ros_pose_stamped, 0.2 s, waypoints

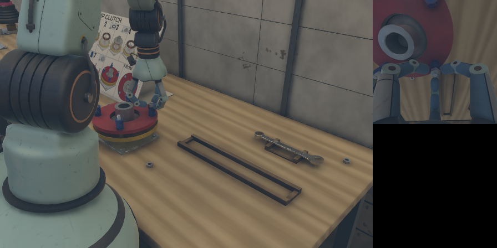R 341 218 106, 0 0 -100, 84 -54 0, 25, tips 0 -21 132, 17 10 132, -18 10 132. Base. Camera -217 -504 544, 61 63 -48, 72 -70 0
pose: {position: {x: 0.3410, y: 0.2182, z: 0.1065}, orientation: {x: 0.878, y: 0.478, z: -0.002, w: 0.001}}
gripper: {position: 0.0248}
thumb: {thumb_x: 0.0000, thumb_y: -0.0205, thumb_z: 0.1323}
index: {index_x: 0.0174, index_y: 0.0103, index_z: 0.1325}
middle: {middle_x: -0.0175, middle_y: 0.0104, middle_z: 0.1325}
base: {forward: 0.0000, left: 0.0000, turn_left: 0.000}

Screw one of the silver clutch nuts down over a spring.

pose: {position: {x: 0.3410, y: 0.2182, z: 0.1065}, orientation: {x: 0.728, y: 0.686, z: -0.002, w: 0.001}}
gripper: {position: 0.0246}
thumb: {thumb_x: 0.0000, thumb_y: -0.0206, thumb_z: 0.1322}
index: {index_x: 0.0169, index_y: 0.0098, index_z: 0.1324}
middle: {middle_x: -0.0170, middle_y: 0.0106, middle_z: 0.1326}
base: {forward: 0.0000, left: 0.0001, turn_left: 0.000}
